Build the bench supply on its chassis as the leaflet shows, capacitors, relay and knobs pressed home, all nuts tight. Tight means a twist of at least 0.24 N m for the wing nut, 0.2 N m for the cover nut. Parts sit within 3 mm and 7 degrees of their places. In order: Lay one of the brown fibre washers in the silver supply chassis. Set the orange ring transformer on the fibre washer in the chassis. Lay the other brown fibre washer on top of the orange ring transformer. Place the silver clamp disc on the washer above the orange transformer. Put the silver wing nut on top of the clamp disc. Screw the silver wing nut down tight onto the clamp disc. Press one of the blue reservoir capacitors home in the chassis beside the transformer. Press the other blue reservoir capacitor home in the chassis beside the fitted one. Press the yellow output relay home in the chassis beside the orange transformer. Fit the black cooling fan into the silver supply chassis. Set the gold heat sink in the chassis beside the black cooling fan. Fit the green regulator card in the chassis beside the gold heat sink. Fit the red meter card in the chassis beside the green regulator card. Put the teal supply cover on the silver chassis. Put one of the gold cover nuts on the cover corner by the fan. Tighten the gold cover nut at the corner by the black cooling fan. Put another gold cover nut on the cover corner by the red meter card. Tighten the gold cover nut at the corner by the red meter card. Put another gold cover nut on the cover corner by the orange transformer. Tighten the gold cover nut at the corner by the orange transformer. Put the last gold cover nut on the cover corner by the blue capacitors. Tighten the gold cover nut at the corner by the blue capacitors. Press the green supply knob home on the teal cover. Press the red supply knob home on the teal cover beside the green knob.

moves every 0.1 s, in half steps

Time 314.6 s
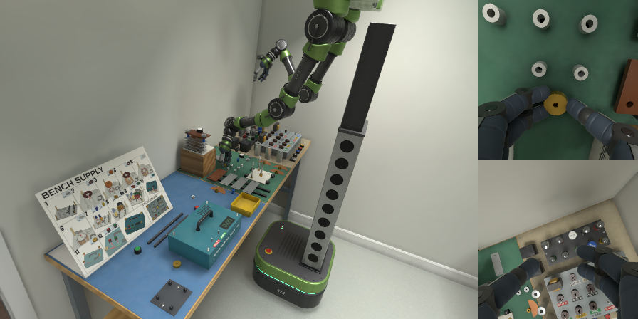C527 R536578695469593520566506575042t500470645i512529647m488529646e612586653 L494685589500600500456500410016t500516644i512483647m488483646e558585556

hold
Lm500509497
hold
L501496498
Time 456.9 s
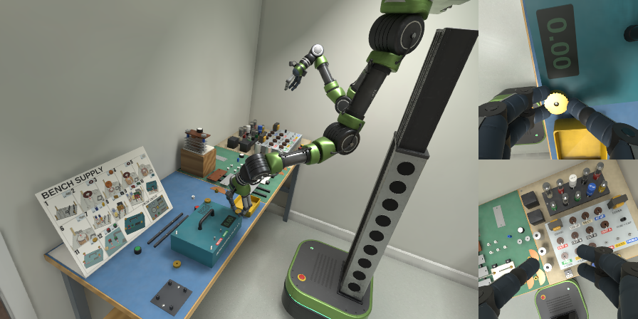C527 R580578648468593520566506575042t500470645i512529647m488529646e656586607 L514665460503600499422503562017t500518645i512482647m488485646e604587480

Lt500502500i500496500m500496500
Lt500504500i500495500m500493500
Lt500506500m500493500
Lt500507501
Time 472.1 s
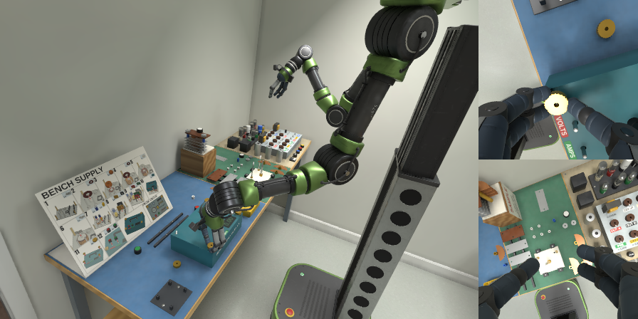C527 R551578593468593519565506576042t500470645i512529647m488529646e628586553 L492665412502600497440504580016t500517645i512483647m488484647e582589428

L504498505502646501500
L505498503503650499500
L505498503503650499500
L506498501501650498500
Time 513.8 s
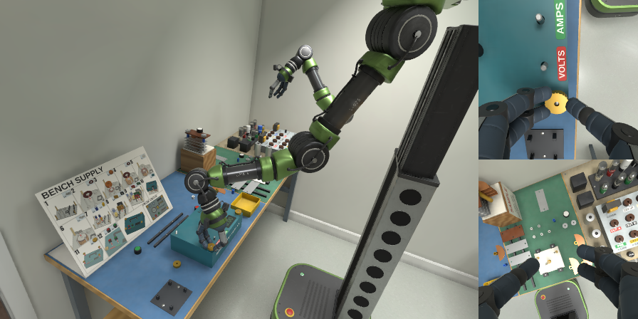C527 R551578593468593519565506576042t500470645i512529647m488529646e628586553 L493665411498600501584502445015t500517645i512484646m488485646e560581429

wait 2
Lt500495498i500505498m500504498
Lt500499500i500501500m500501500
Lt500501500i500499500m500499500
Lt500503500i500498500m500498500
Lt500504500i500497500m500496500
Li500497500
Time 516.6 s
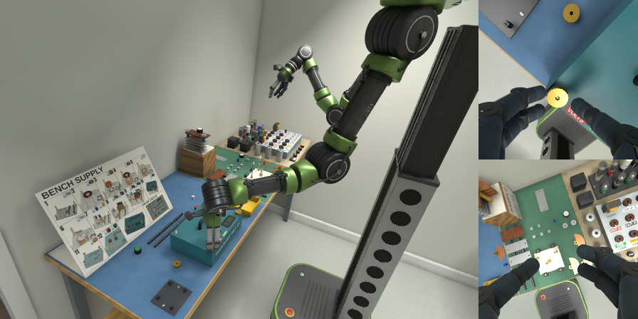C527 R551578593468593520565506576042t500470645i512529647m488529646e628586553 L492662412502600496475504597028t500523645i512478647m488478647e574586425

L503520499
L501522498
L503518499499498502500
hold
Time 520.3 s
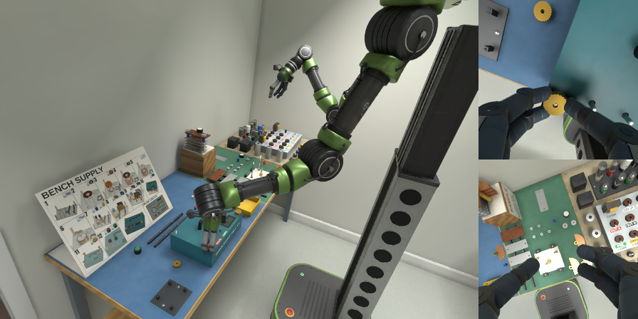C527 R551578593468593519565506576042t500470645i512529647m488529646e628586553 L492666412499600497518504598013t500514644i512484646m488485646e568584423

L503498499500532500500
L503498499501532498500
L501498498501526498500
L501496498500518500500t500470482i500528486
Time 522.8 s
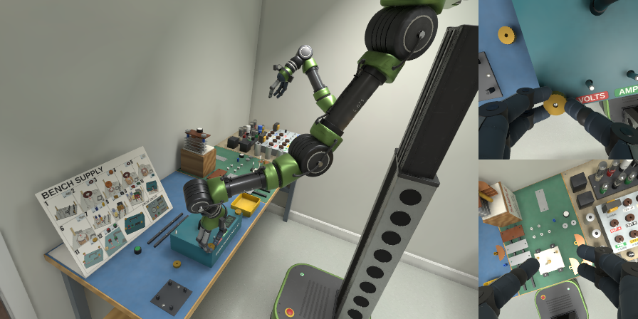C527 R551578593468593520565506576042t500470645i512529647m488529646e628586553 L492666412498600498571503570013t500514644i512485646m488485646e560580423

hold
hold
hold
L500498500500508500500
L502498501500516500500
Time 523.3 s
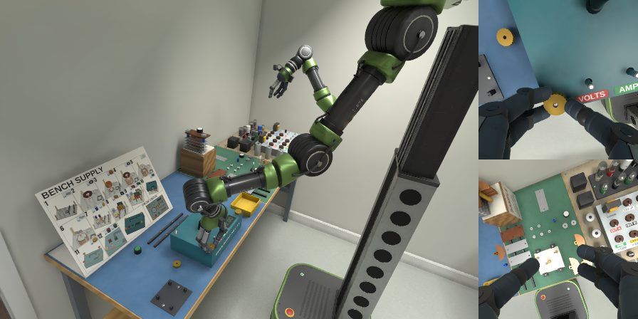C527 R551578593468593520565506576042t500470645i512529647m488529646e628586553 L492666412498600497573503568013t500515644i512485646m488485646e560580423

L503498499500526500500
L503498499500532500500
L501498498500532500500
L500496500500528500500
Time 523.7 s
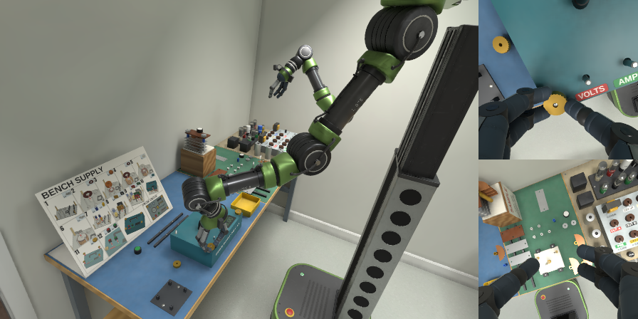C527 R551578593468593520565506576042t500470645i512529647m488529646e628586553 L493666412497600498582504557013t500514644i512485646m488485646e559580423

L500496500500520500500
hold
hold
hold
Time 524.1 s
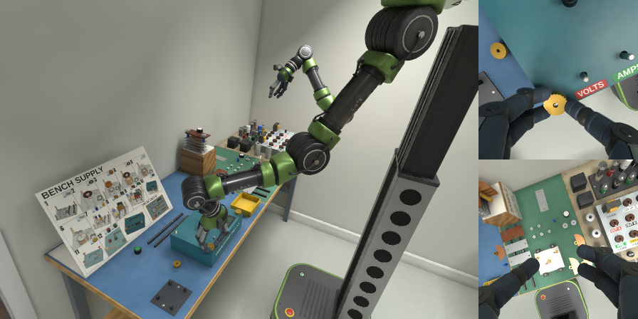C527 R551578593468593520565506576042t500470645i512529647m488529646e628586553 L493666412497600498586503551013t500515644i512485646m488485646e558579423

hold
L500498500502508501500
L500498500502516501500
L502498501500526500500
L500496500500532500500
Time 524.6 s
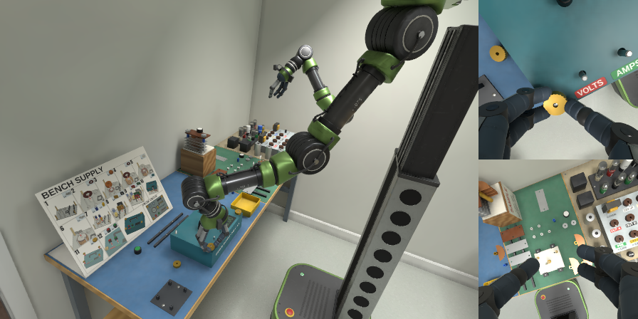C527 R551578593468593520565506576042t500470645i512529647m488529646e628586553 L493666412497600498589504545013t500515644i512485646m488485646e558579424

L500496500500532500500
L500498500500528500500
L500498500500520500500
hold
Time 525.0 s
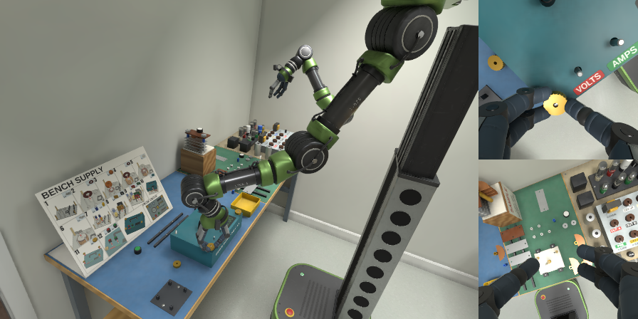C527 R551578593468593520565506576042t500470645i512529647m488529646e628586553 L493666412497600499595503532013t500515644i512484646m488486646e557579424

hold
hold
hold
L502498501500508500500
L502498501500514500500
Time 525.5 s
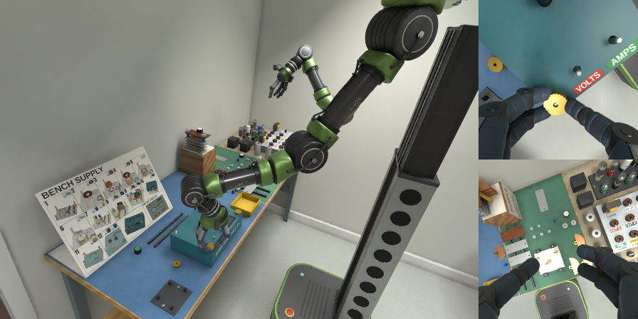C527 R551578593468593520565506576042t500470645i512529647m488529646e628586553 L493666412497600499595503530013t500515644i512484646m488486646e557579424

L502498501500524500500
L502498501500530500500
L502498501500530500500
L502498501500526500500
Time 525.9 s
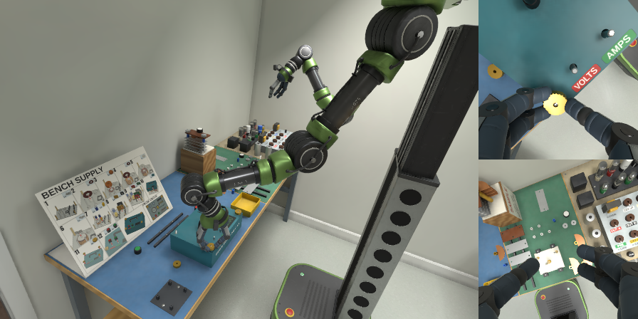C527 R551578593468593520565506576042t500470645i512529647m488529646e628586553 L493666412497600499598503518013t500515644i512484646m488486646e557579425

L502498501500520500500
hold
Lt500470483i500529485m500527486
hold
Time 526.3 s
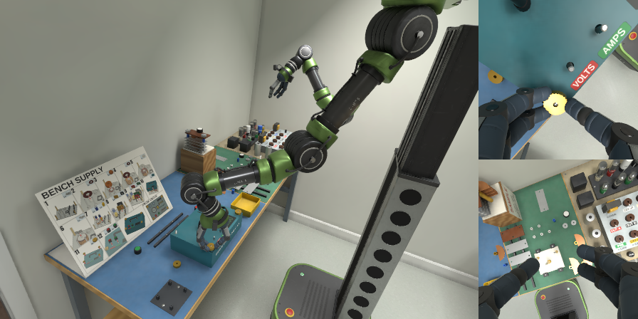C527 R551578593468593520565506576042t500470645i512529647m488529646e628586553 L493666411497600499599503511013t500515644i512484646m488486646e557579425

L501498503
hold
Lt500484493i500516494m500514494
Lt500499500i500501500m500501500
Lt500501500i500499500m500499500
Lt500502500i500497500m500497500
Lt500502500i500497500m500496500
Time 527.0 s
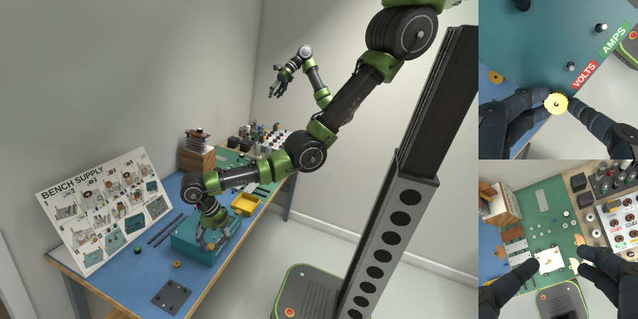C527 R551578593468593520565506576042t500470645i512529647m488529646e628586553 L493666411497600499599503510018t500518645i512482646m488485646e556579425

Lt500504500i500496500m500493500
Lt500505500i500496500m500493500
Lm500494500
Lm500498500
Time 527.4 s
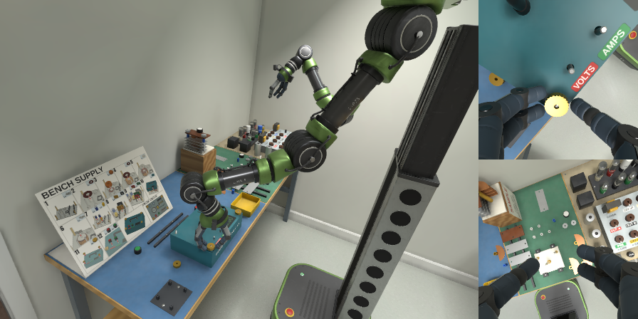C527 R551578593468593520565506576042t500470645i512529647m488529646e628586553 L492666412497600499600503509028t500523645i512478646m488477646e556579426

Lt500501501
L501496498501500503500
L495494497500500509500
L490488497499500513500
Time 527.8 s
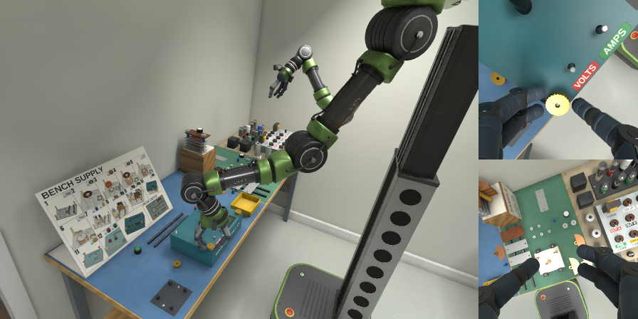C527 R551578593468593520565506576042t500470645i512529647m488529646e628586553 L492665412495600499599505509030t500524646i512477646m488477646e557579426

L489482496497502517500
L490480497497502517500
hold
L498490499
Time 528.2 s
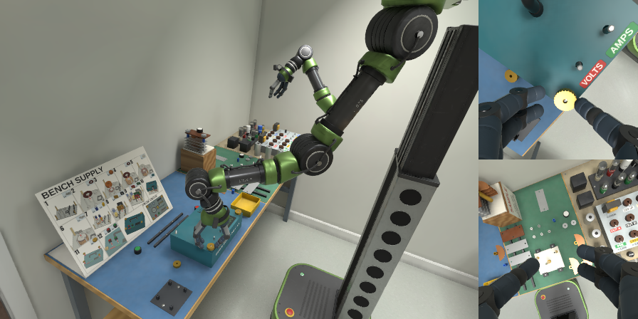C527 R551578593468593519565506576042t500470645i512529647m488529646e628586553 L490663411487599498599513508033t500527646i512477646m488477646e562582426

Lt500496499
hold
Lt500496498
Lt500495498 B500501500
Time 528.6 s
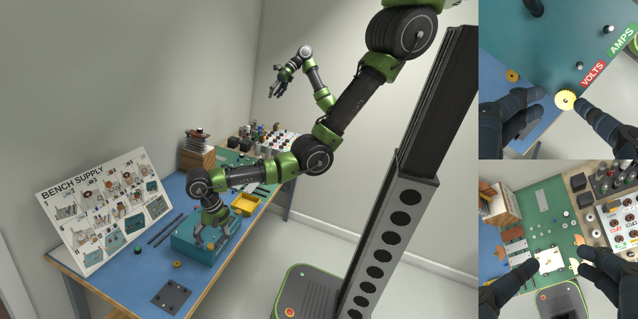C527 R551578593468593519565506576042t500470645i512529647m488529646e628586553 L490663411487599498599514508032t500526645i512477646m488477646e562582426

Lt500495499 B501506500
B503516500
B505529500
B507540500
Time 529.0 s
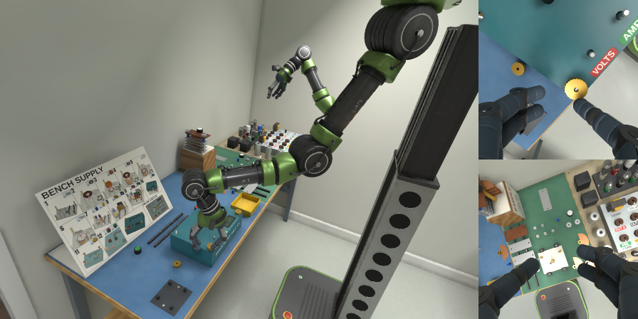C527 R548579588468593519565507576042t500470645i512529647m488529646e624586548 L486662406486599498599514508030t500524645i512477646m488477646e559582421

Lt500495499 B509549501
Lt500501500 B510555501
B510559501
B510560500
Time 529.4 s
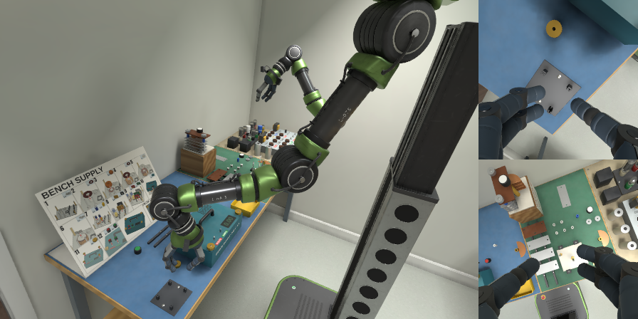C527 R532578566468593520564506576042t500470645i512529647m488529646e611586530 L471663384487599498599514509029t500523645i512477646m488477646e545582403

B510558500
B509554500
B508548501
B507539501
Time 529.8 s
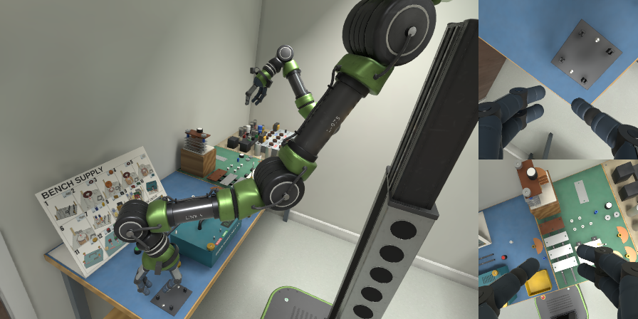C527 R519578547468593520564506576042t500470645i512529647m488529646e598586510 L459663366487599499599514509029t500523645i512477646m488477646e532582384

B505528500
B503517500
hold
hold
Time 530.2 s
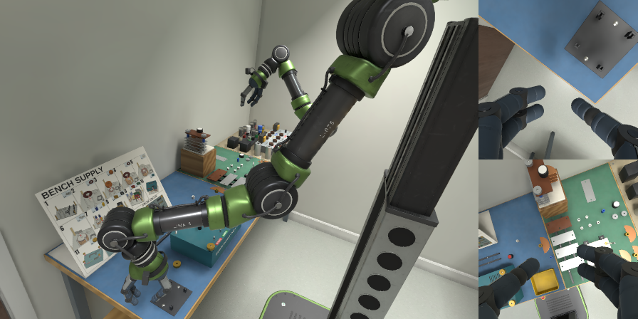C527 R515578542468593520564506576042t500470645i512529647m488529646e593586503 L455663360487599499599513509029t500523645i512477646m488477646e528582377

hold
hold
hold
hold
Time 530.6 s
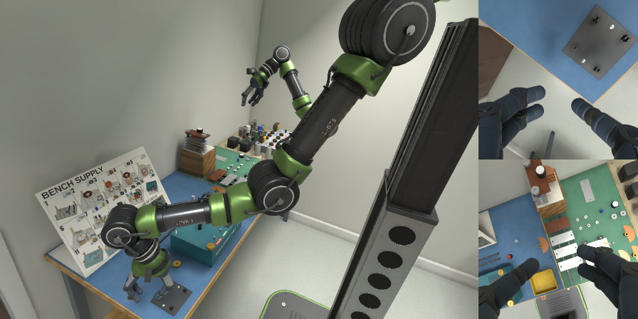C527 R517578544468593519564506576042t500470645i512529647m488529646e593586504 L456662362486599498599514509029t500524645i512477646m488477646e528582377

hold
hold
hold
hold
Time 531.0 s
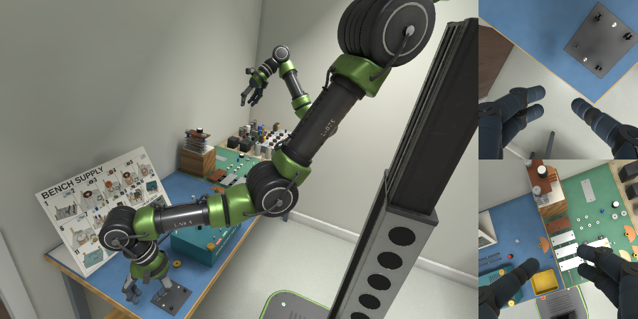C527 R516578543468593519564506576042t500470645i512529647m488529646e593586503 L455663361486599498599514509029t500524645i512477646m488477646e527582377

L504498509502488501500t500503500i500498500m500498500
L505502516503476499500
L507504532505454498500
L510506543508438498500
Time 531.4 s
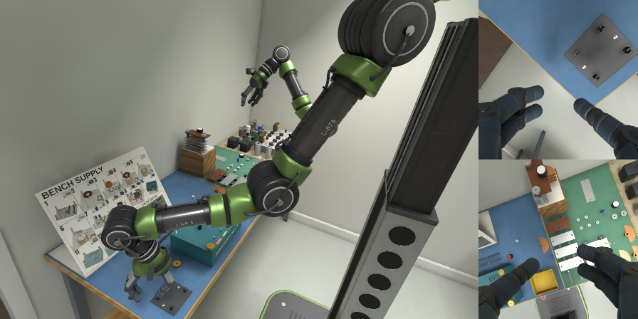C527 R516578543468593519564506576042t500470645i512529647m488529646e593586504 L456663364487599498596513524034t500526645i512475647m488475646e528582377

L512508553511424497500
L513508558511418497500
L514508561511416497500
L516508562511414497500
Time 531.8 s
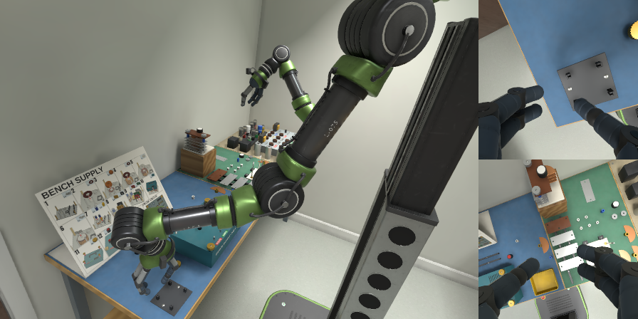C527 R516578543468593519564506576042t500470645i512529647m488529646e593586504 L458665373490599498576509564034t500526645i512475647m488475646e531583378

L514508561511412497500
L515510559511412497500
L515508559509412496500
L515508559509414496500
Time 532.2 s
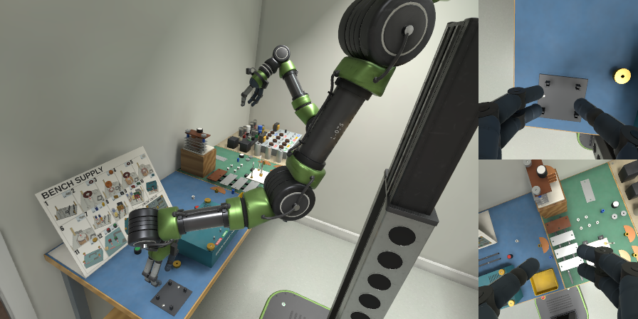C527 R516578543468593519564506576042t500470645i512529647m488529646e593586504 L460667383493600498537504593034t500526645i512475647m488475646e538586380

L516508562507414495500
L514510561506412497500
L514510561506412497500
L514510561506412497500
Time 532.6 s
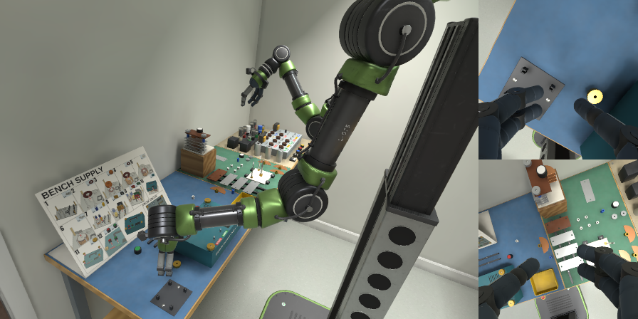C527 R516578543468593519564506576042t500470645i512529647m488529646e593586504 L462668393496600498490501599034t500526645i512475647m488475646e548589383

L514508561506414497500
L515508559504414498500
L513508558504416498500
L512508555504420498500
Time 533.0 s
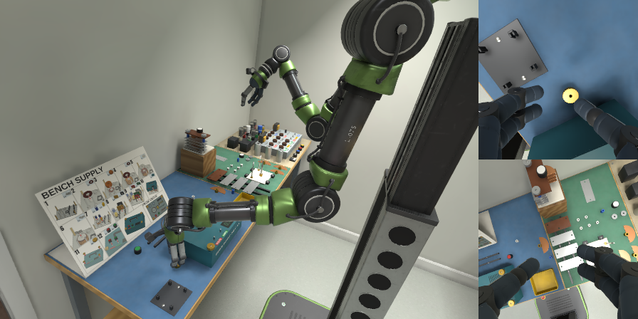C527 R516578543468593519564506576042t500470645i512529647m488529646e593586504 L464670402499600499445500584034t500526645i512475647m488475646e556590385

L508506546503434499500
L508504534503450499500
L504500521502470501500
hold
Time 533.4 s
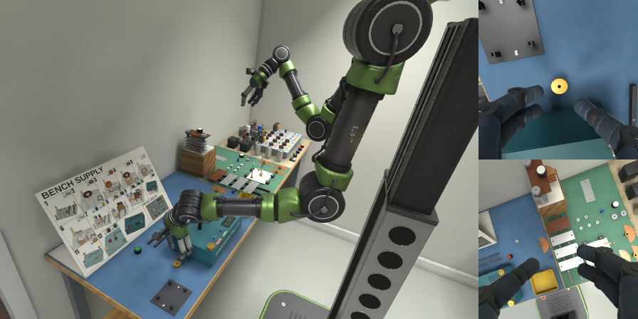C527 R516578543468593519564506576042t500470645i512529647m488529646e593586504 L465671408500600500425500566034t500526645i512475647m488475646e560591385

hold
L503500499500498500500
hold
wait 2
L501512498
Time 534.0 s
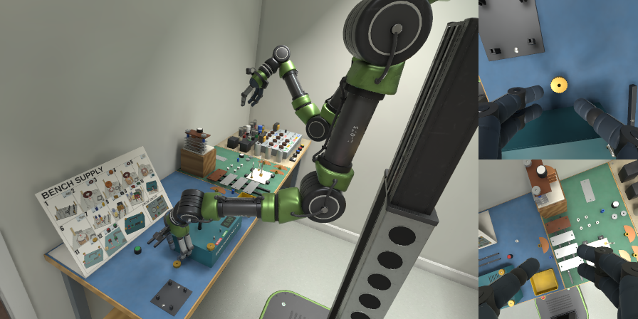C527 R516578543468593519564506576042t500470645i512529647m488529646e593586504 L465671408500600500424500565034t500526645i512475647m488475646e561591385

L498528499
L497548498
L496558500
L498556499
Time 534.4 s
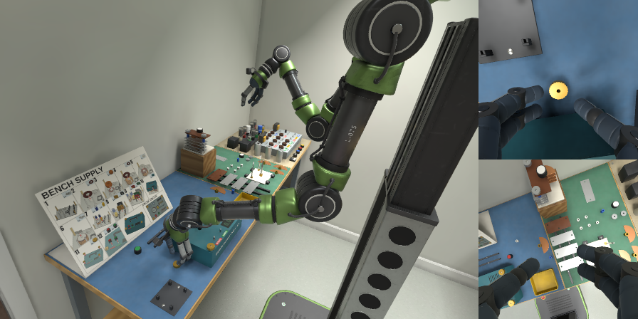C527 R516578543468593519564506576042t500470645i512529647m488529646e593586504 L464677408500600500424500565034t500526645i512475647m488475646e558590386

L498546499500500500500
L501534498
L501524498
L503514499
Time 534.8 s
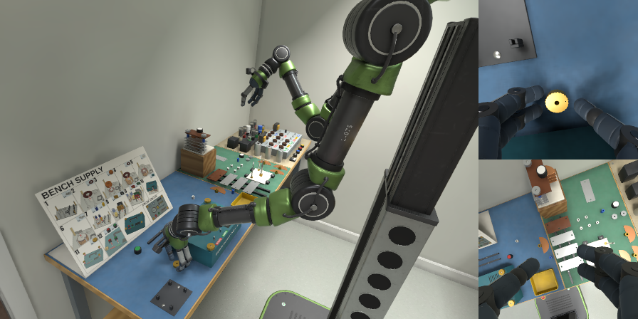C527 R516578543468593519564506576042t500470645i512529647m488529646e593586504 L464684408500600500424500565034t500526645i512475647m488475646e554590386

hold
hold
hold
hold
Lt500496500i500505500m500504500
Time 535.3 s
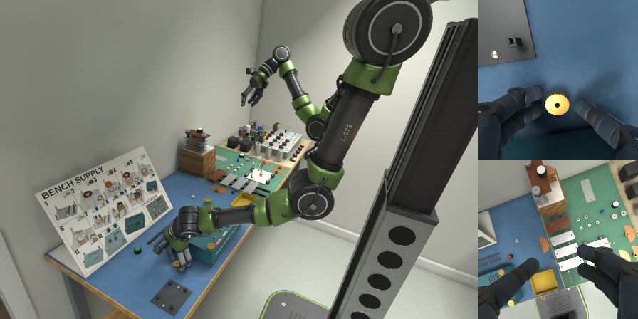C527 R516578543468593519564506576042t500470645i512529647m488529646e593586504 L464685408500600500424500565034t500526645i512475647m488475646e554590386

hold
Lt500496500i500505500m500504500
Lt500496500i500505500m500504500
Lt500496500i500505500m500504500
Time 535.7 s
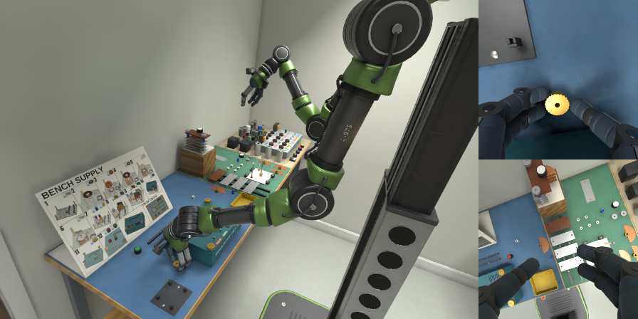C527 R516578543468593519564506576042t500470645i512529647m488529646e593586504 L464685408500600500424500565023t500521645i512482647m488480646e554590386

Lt500496500i500505500m500504500
Lt500496500i500505500m500504500
Lt500501500i500505500m500504500
Lt500499500i500501500m500499500
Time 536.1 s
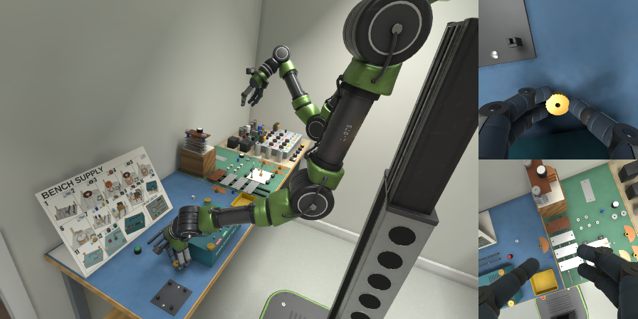C527 R516578543468593519564506576042t500470645i512529647m488529646e593586504 L464685408500600500424500565019t500520646i512485647m488483647e554590386

Lt500495498i500503498m500502499
Lt500490496i500505497m500504498
Lt500489496i500508497m500508498
hold
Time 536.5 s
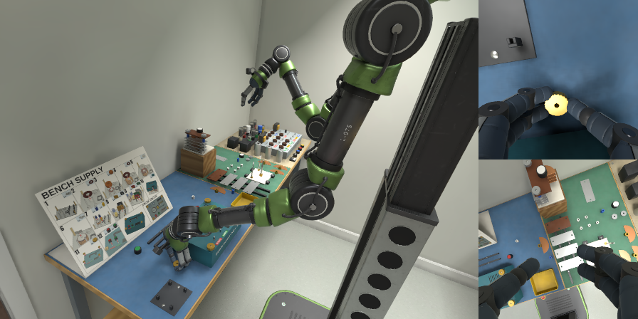C527 R516578543468593519564506576042t500470645i512529647m488529646e593586504 L464685408500600500424500565016t500517644i512485646m488483646e554590386

hold
L500484500m500507497
L502466501
L502438501
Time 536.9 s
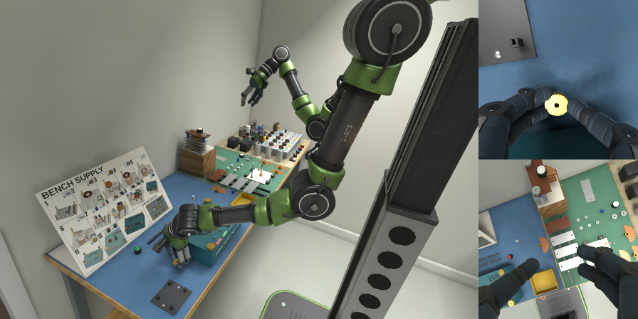C527 R516578543468593519564506576042t500470645i512529647m488529646e593586504 L464682408500600500424500565016t500517644i512485646m488484646e555590386

L502416505
L493402528498500499500
L488398558
L482402581498500496500
